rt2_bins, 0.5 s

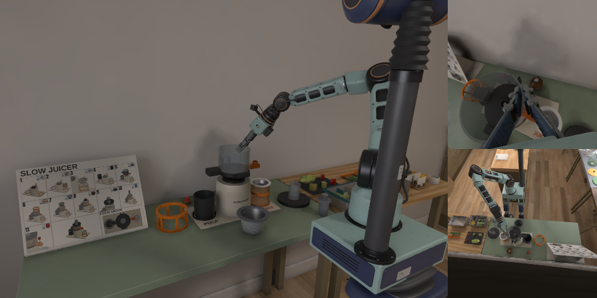R 649 72 1017, 54 33 -77, 53 -85 1, 6. Base. Camera -467 737 1401, 85 -44 -29, -46 -89 1

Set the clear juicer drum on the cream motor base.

0 128 128 104 127 128 128 255 128 128 128
